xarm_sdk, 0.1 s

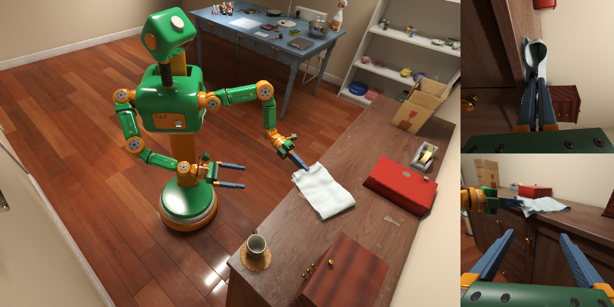R 349 302 829, 9 99 -11, 100 -9 0, 80. L 301 573 822, 82 56 -13, 11 7 99, 3. Camera 908 200 1554, -69 6 -72, 4 100 5
right.set_servo_cartesian([349.0, 301.7, 829.5, -178.4, -83.7, 83.0])
right.set_gripper_position(850)
left.set_servo_cartesian([300.9, 572.7, 821.7, 97.7, -0.1, 124.1])
left.set_gripper_position(30)

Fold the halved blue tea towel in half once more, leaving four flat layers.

right.set_servo_cartesian([348.9, 301.8, 829.5, -178.4, -83.7, 83.0])
left.set_servo_cartesian([302.0, 573.4, 823.4, 97.7, -0.1, 124.1])
left.set_gripper_position(45)
